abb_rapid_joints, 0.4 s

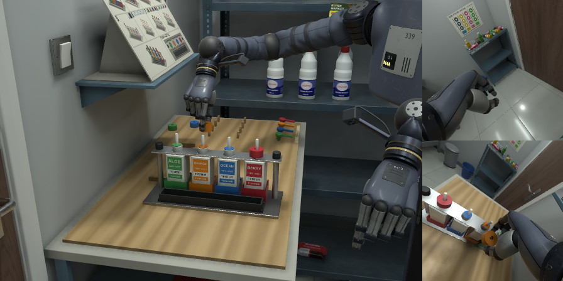R joints 57 55 -56 96 85 -63 -22, 559 -232 201, 0 0 -100, 58 81 0, 19, tips 15 21 124, 15 67 125, 6 44 63, -10 41 57, -22 41 51. L joints 78 81 -94 124 31 -71 107, 499 409 203, 25 -5 -97, -69 -71 -14, 0, tips 15 -37 124, 17 -57 126, 6 -44 74, -10 -40 66, -21 -39 60. Torso joints 782. Base. Camera 915 931 610, -29 -89 -35, -95 31 -1
T_ROB_R: MoveAbsJ [57.0,55.0,-56.1,96.5,85.5,-62.8,-22.1], vmax, fine, tool0;
T_ROB_R: g_MoveTo 19.4;
T_ROB_R: Set_thumb [14.6,21.3,124.3];
T_ROB_R: Set_index [14.6,67.5,125.4];
T_ROB_R: Set_middle [6.4,43.9,63.3];
T_ROB_R: Set_ring [-9.7,41.4,56.7];
T_ROB_R: Set_little [-21.7,40.8,51.3];
T_ROB_L: MoveAbsJ [77.6,81.3,-94.4,123.6,31.1,-71.4,106.7], vmax, fine, tool0;
T_ROB_L: g_MoveTo 0.0;
T_ROB_L: Set_thumb [14.8,-37.0,124.0];
T_ROB_L: Set_index [16.5,-56.9,125.7];
T_ROB_L: Set_middle [6.4,-43.5,74.2];
T_ROB_L: Set_ring [-9.9,-39.9,65.8];
T_ROB_L: Set_little [-21.4,-38.9,59.6];
Set_torso [782.3];
Set_base [0.0,0.0,0.0];

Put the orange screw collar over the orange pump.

T_ROB_R: MoveAbsJ [63.7,46.8,-56.3,91.9,86.0,-69.3,-21.8], vmax, fine, tool0;
T_ROB_R: g_MoveTo 4.5;
T_ROB_R: Set_thumb [15.8,38.0,120.7];
T_ROB_R: Set_index [16.9,51.6,121.5];
T_ROB_R: Set_middle [6.3,44.8,62.8];
T_ROB_R: Set_ring [-9.8,42.2,56.0];
T_ROB_R: Set_little [-21.3,40.7,51.3];
T_ROB_L: MoveAbsJ [77.6,81.3,-94.4,123.7,31.1,-71.5,106.7], vmax, fine, tool0;
T_ROB_L: g_MoveTo 0.2;
T_ROB_L: Set_thumb [14.8,-36.9,124.0];
T_ROB_L: Set_index [16.5,-56.8,125.7];
T_ROB_L: Set_middle [6.4,-43.5,74.3];
T_ROB_L: Set_little [-20.5,-39.3,59.4];
